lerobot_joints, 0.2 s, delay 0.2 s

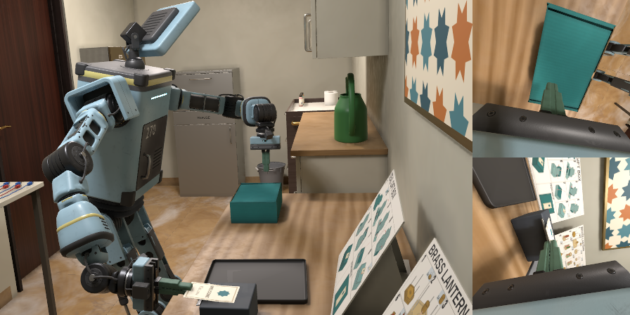R joints 30 77 -78 54 71 59 -63, 395 -716 86, 100 1 -10, 10 2 100, 0. L joints 87 29 -81 94 79 -88 -24, 481 107 163, 0 -8 -100, -100 -5 1, 0. Torso joints 497. Base. Camera 724 -1728 612, -19 96 -21, 98 18 -6
{"right_j1.pos": 30.4, "right_j2.pos": 77.2, "right_j3.pos": -77.8, "right_j4.pos": 54.2, "right_j5.pos": 71.4, "right_j6.pos": 59.2, "right_j7.pos": -63.2, "right_grip.pos": 0, "left_j1.pos": 87.3, "left_j2.pos": 28.9, "left_j3.pos": -80.8, "left_j4.pos": 93.8, "left_j5.pos": 79.2, "left_j6.pos": -88.3, "left_j7.pos": -23.8, "left_grip.pos": 0, "t1.pos": 497.3, "forward.pos": 0.0, "left.pos": 0.0, "turn_left.pos": 0.0}

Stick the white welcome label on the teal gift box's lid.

{"right_j1.pos": 25.2, "right_j2.pos": 86.7, "right_j3.pos": -78.0, "right_j4.pos": 68.4, "right_j5.pos": 78.2, "right_j6.pos": 61.9, "right_j7.pos": -69.6, "right_grip.pos": 0, "left_j1.pos": 87.3, "left_j2.pos": 28.9, "left_j3.pos": -80.8, "left_j4.pos": 93.8, "left_j5.pos": 79.2, "left_j6.pos": -88.3, "left_j7.pos": -23.9, "left_grip.pos": 0, "t1.pos": 497.3, "forward.pos": -0.2, "left.pos": 0.0, "turn_left.pos": 0.0}
